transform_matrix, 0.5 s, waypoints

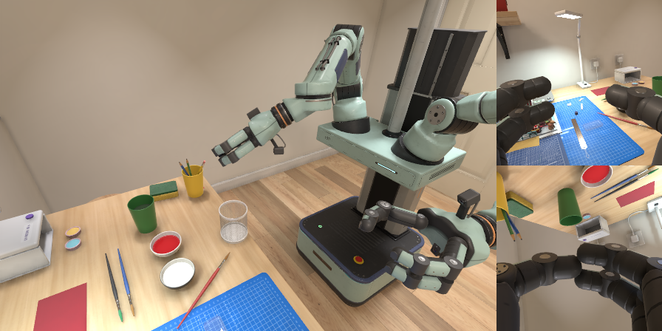R 847 51 256, 77 -35 -54, 54 81 24, 0, tips 0 -9 156, 15 7 158, -15 6 158. L 737 451 255, 94 -34 5, -34 -94 -4, 57, tips 0 40 166, 15 -39 167, -15 -40 167. Camera 1072 600 582, -43 -74 -52, -86 50 0
right matrix: -0.347 0.541 0.766 0.847 0.475 0.806 -0.354 0.051 -0.809 0.241 -0.537 0.256; gripper: 0.000; thumb: 0.000 -0.009 0.156; index: 0.015 0.007 0.158; middle: -0.015 0.006 0.158
left matrix: -0.060 -0.343 0.937 0.737 -0.018 -0.939 -0.344 0.451 0.998 -0.038 0.050 0.255; gripper: 0.057; thumb: 0.000 0.040 0.166; index: 0.015 -0.039 0.167; middle: -0.015 -0.040 0.167

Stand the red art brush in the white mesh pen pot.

right matrix: -0.356 0.520 0.777 0.841 0.461 0.821 -0.338 0.035 -0.813 0.238 -0.532 0.264; gripper: 0.012; thumb: 0.000 -0.022 0.161; index: 0.015 0.021 0.164; middle: -0.015 0.020 0.164
left matrix: -0.068 -0.342 0.937 0.750 -0.086 -0.934 -0.347 0.434 0.994 -0.104 0.034 0.246; gripper: 0.044; thumb: 0.000 0.033 0.159; index: 0.015 -0.031 0.160; middle: -0.015 -0.031 0.160
